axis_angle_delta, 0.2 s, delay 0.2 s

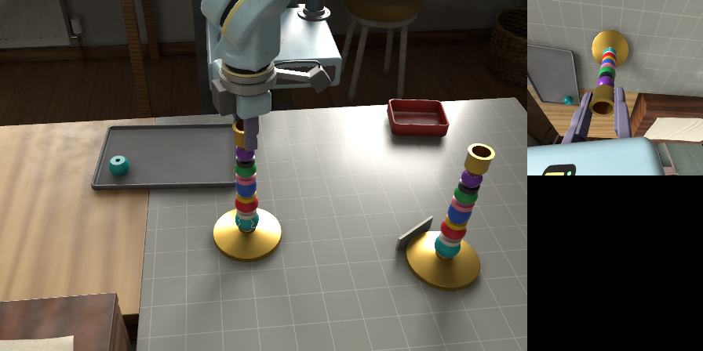R 728 -52 210, 0 0 -100, 95 30 0, 29. Camera 1293 -91 656, -74 8 -67, 10 100 0

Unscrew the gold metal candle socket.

position: -0.8 0.7 -0.1; rotation: 0.00 0.00 1.00 51.0; gripper: 0.0
